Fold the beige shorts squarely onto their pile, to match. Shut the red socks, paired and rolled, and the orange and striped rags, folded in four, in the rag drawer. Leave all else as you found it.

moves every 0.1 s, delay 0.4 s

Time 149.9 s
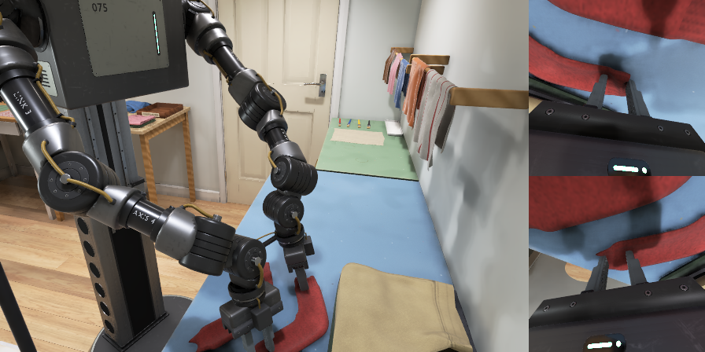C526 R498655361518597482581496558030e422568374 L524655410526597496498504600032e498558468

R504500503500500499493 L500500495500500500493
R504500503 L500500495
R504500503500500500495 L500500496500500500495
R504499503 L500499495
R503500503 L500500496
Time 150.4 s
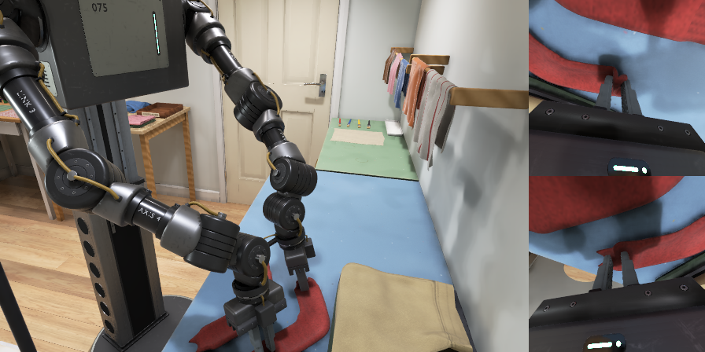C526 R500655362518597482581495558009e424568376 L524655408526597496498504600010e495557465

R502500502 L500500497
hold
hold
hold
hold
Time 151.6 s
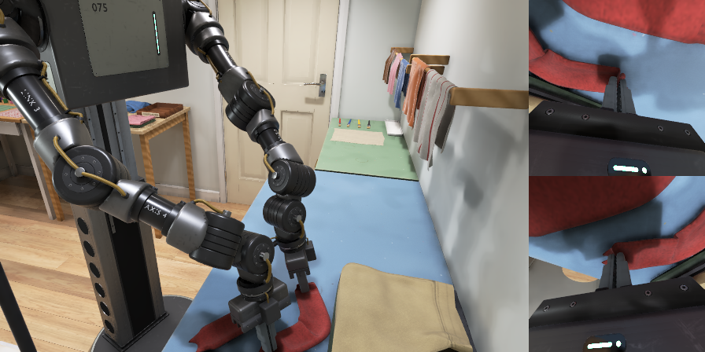C526 R502655364519597482581495558002e426567378 L524655405526597496498504600003e490555460

R493480497 L498480506
R490482499 L495482506500500500500
R488484499 L493484506
R488487501 L492486506
R486489503 L489488506
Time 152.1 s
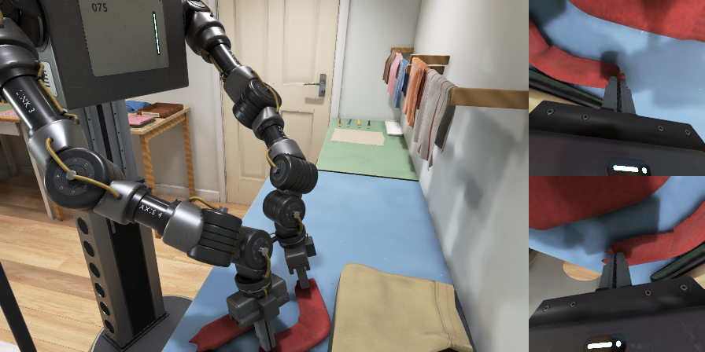C526 R501650363519596482581495558002e423568374 L524650406526596496498505600003e497555465

R482490505 L485490507
R478491506e479513499 L480492509
R475492506 L477492510
R474494506 L476494510
R475496506 L477496509
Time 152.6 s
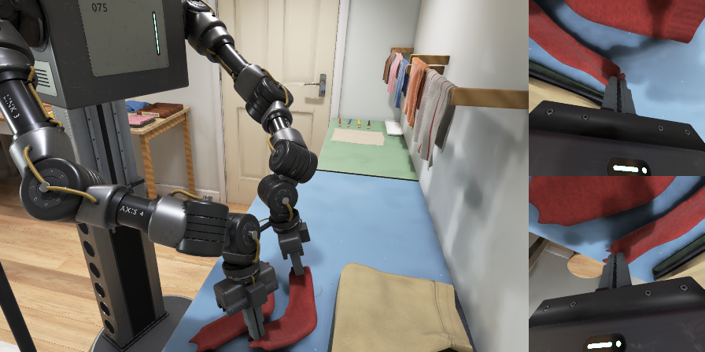C526 R495644364519596482581495558002e417570371 L520644409526596496498505600003e503555470

R478499507 L479499508
R480502506 L481501507
R481504506 L483504507
R482506506 L483506507
R483508506 L483508507
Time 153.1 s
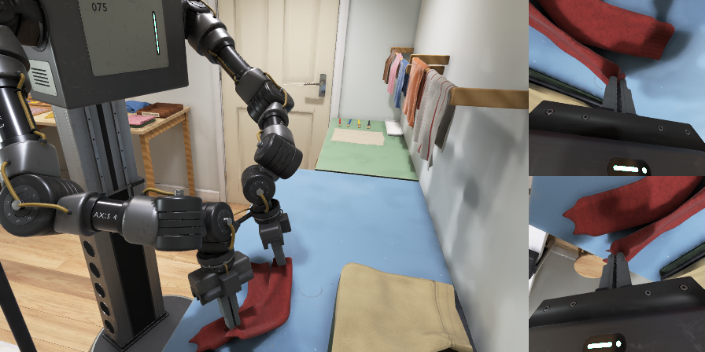C526 R482641367519596482581495558002e405577371 L508641414526596496498505600003e503559475

R484510506 L484509506
R484512506 L485512505
R486513505 L487513505
R491509503 L491509503
R496504502
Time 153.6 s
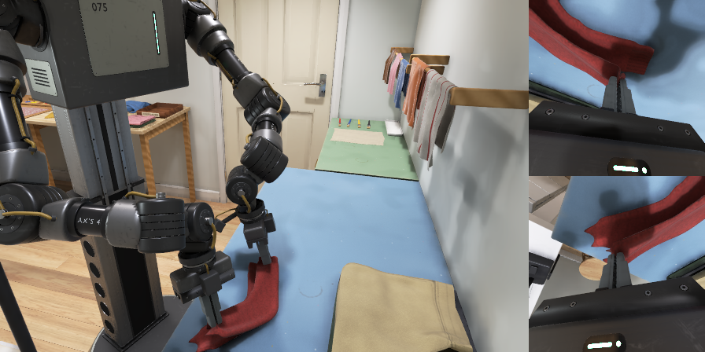C526 R473644370519597482581495558002e397581372 L500644417526596496498505600003e500563477

hold
hold
hold
hold
R500504500 L500504500
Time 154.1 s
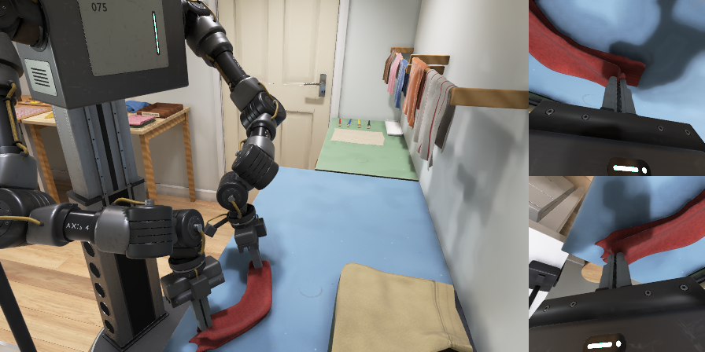C526 R469647371519597482581495558002e393582371 L496647418526596496498505600003e499566477

R500508499 L500508501
R500510499 L500511501
R500509499 L500510501
R499510500 L499510501
R499510500500500500510 L499509501500500500510
R497506499 L500506504500500500508
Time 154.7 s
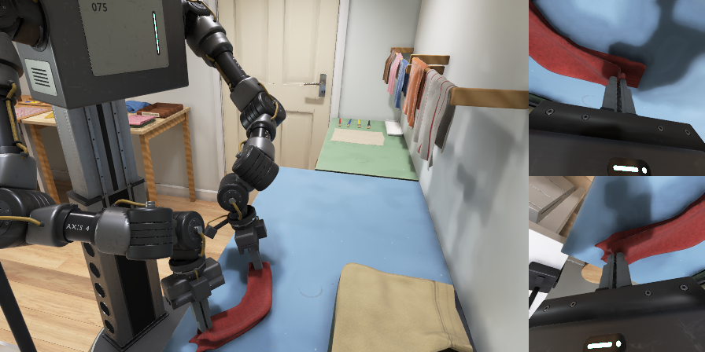C526 R469650371518597482581495558002e392582371 L496649418526596496498504600003e498566478

R495502497500500500520 L500502506500500500514
R494500496 L500500508
R495499497500500500508 L500499507500500500521
R496499497 L500499506
R496499498500500500506 L500499505500500500512
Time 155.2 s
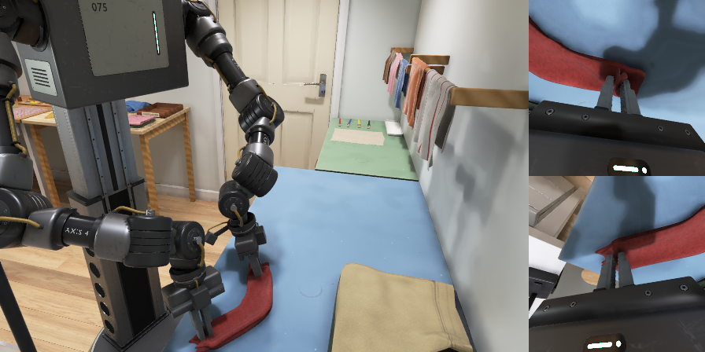C526 R468654370518597482581495558019e391582370 L496653419526596496498504600011e498568479

R497495498 L499499504499500500500
R498490499500500500504 L499498502499500500509
R499483500e501503505 L500498502499500500500
R500479501 L500498502499500500509
R502475501 L500499502499501500500
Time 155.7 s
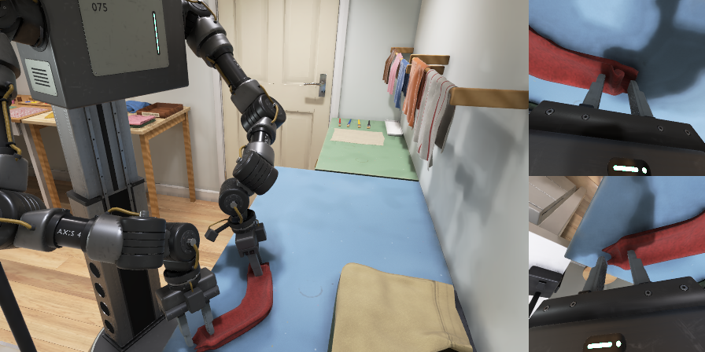C526 R466653369518597482581495558036e389582369 L496653422526596496498505600042e499568482

R505473502500499499504e520479479 L500499501499501500508
R507470505e529454453 L500498500498500500500
R504469504500500501500e536438444
R504466506e541433454 L500499500499500500500
R505460509e544429464
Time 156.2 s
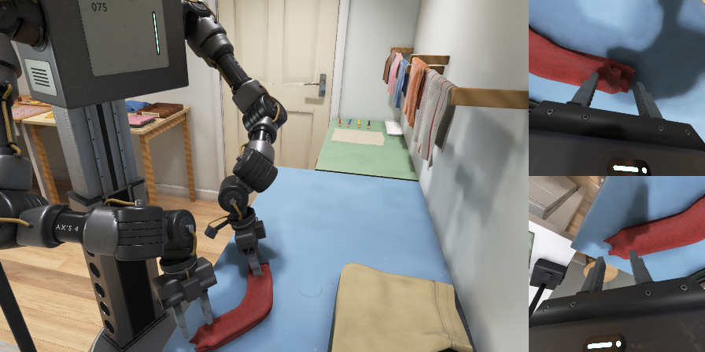C526 R466644369519597482581495558044e392581368 L495652423526596494499506600066e500569484

R505465508e535442477
R501480504e519468490
hold
hold
hold
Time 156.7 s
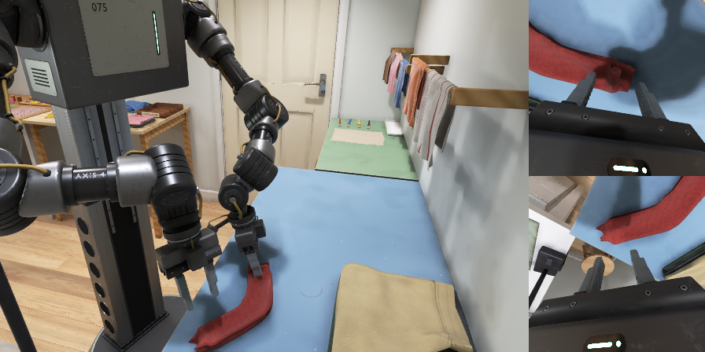C526 R469629372520596482580494559044e407556350 L495652423526596493499508600068e501569485

L500502500
L501505500
L501507500
R500500500 L501507500
L501507500
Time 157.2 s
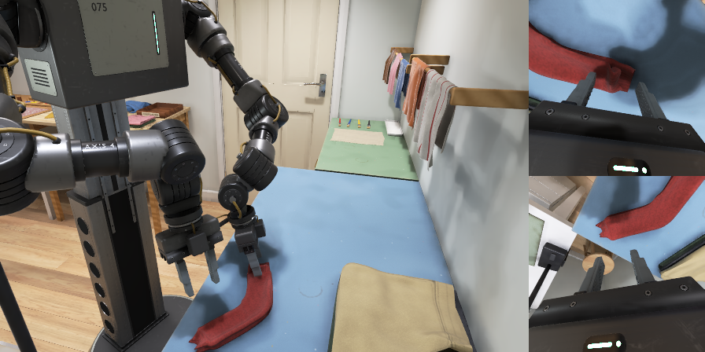C526 R469624373519597482581495559044e412548347 L495652423526596493499508600068e501569485

L501507499500500500493
L501504498
L500503496499500500485
L501503492
L501503492497501500492
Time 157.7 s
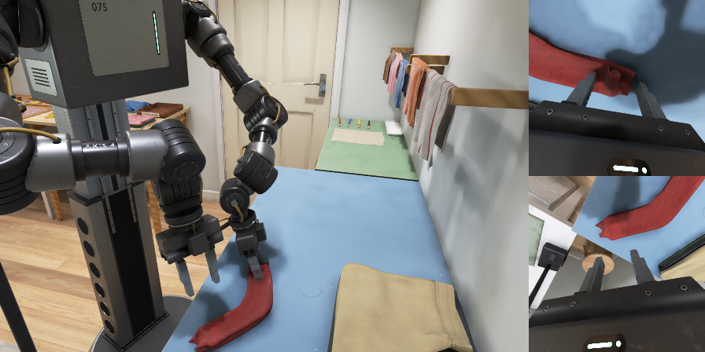C526 R469624373519597482581495559044e412548347 L496655423526596493499508600068e500569485

L501502492496500500500
L501502494496500500492
L501503492496500500500
L502503494496500500492
L502503492495500500500
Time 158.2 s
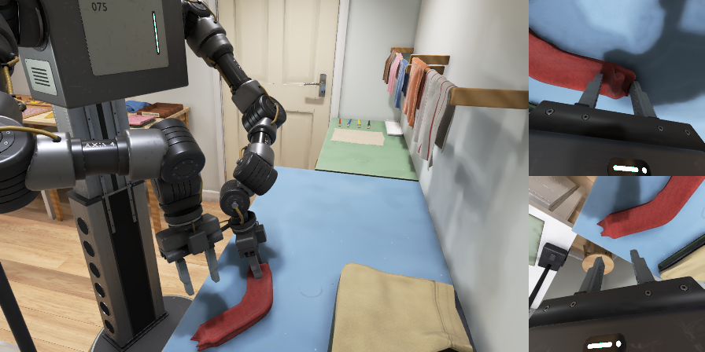C526 R469623374519597482581495559044e412548347 L496655422526596492499508600046e500569484

L502503493496500500491
L502503492
L502502494498500500492
L502502492
L501501494499500499494
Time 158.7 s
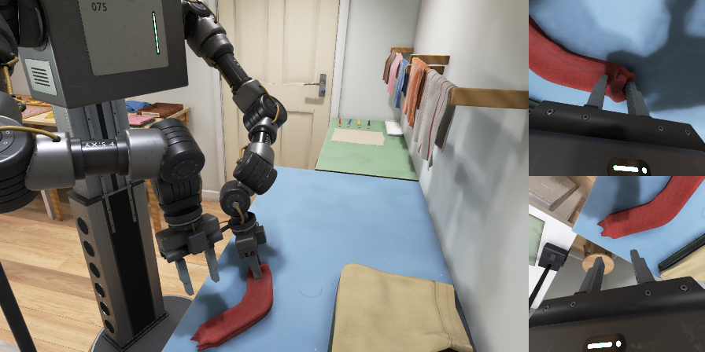C526 R469623374519596482581495559044e412548347 L496655420526596488499513599024e501569485

L501501493
L500500495499500500495
L499500496500500500495
L500501497500500500500
hold
